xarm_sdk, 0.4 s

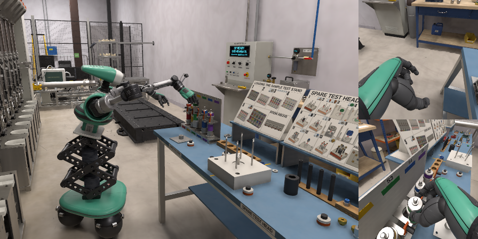R 761 -203 1033, 48 24 -84, 45 -89 1, 20, tips 14 22 124, 15 69 126, 7 45 63, -10 43 56, -22 42 50. L 582 202 941, 44 -37 -82, -64 -77 0, 41, tips 15 -8 124, 15 -85 126, 6 -43 74, -10 -40 66, -21 -39 59. Base. Camera 400 -2097 1407, 12 96 -25, 99 -13 0
right.set_servo_cartesian([761.0, -202.5, 1032.8, 179.6, -32.3, 27.3])
right.set_gripper_position(179)
right.move_thumb(14.3, 21.8, 124.3)
right.move_index(15.3, 69.3, 125.5)
right.move_middle(6.7, 44.6, 62.6)
right.move_ring(-10.1, 43.4, 55.7)
right.move_little(-22.1, 42.0, 50.4)
left.set_servo_cartesian([582.3, 201.9, 941.5, 180.0, -35.3, -39.8])
left.set_gripper_position(367)
left.move_thumb(15.1, -7.8, 124.4)
left.move_index(15.2, -85.1, 125.7)
left.move_middle(5.9, -43.5, 74.0)
left.move_ring(-9.6, -40.0, 66.4)
left.move_little(-20.9, -39.3, 59.3)
base.move(0.0, 0.0, 0.0)

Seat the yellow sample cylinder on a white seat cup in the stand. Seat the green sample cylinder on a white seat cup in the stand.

right.set_servo_cartesian([786.5, -193.9, 1023.2, 179.3, -33.3, 27.4])
right.set_gripper_position(47)
right.move_thumb(17.4, 39.9, 120.1)
right.move_index(17.9, 50.1, 120.2)
right.move_middle(6.7, 44.6, 62.5)
right.move_ring(-10.2, 43.6, 55.6)
right.move_little(-21.7, 42.0, 50.3)
left.set_servo_cartesian([581.7, 201.9, 941.9, 180.0, -35.4, -39.8])
left.set_gripper_position(365)
left.move_thumb(15.7, -8.5, 124.2)
left.move_index(15.4, -85.9, 125.6)
left.move_middle(5.9, -43.5, 74.1)
left.move_ring(-9.6, -39.9, 66.4)
left.move_little(-21.1, -38.9, 59.3)
base.move(-0.1, 0.1, 0.0)
